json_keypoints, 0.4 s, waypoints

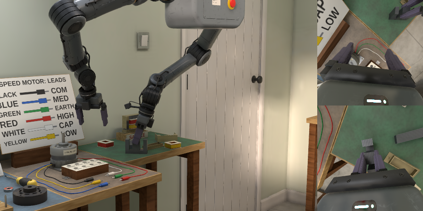R 315 69 58, 26 21 -94, 63 -78 0, 26. L 341 284 168, 17 -30 -94, -87 -49 0, 94. Base. Camera -1145 1439 507, 69 -71 -14, -72 -69 0
{"right": {"points": [284.5, 44.0, 171.4, 300.8, 86.5, 58.0, 329.5, 50.9, 58.0]}, "left": {"points": [320.9, 320.6, 280.7, 291.4, 256.3, 168.3, 390.7, 312.3, 168.0]}, "base": [0.0, 0.0, 0.000]}

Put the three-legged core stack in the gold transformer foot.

{"right": {"points": [286.0, 36.0, 195.4, 303.9, 75.4, 82.0, 327.6, 48.5, 82.0]}, "left": {"points": [320.8, 320.7, 280.7, 291.4, 256.3, 168.2, 390.7, 312.3, 168.0]}, "base": [-0.1, 0.2, 0.000]}
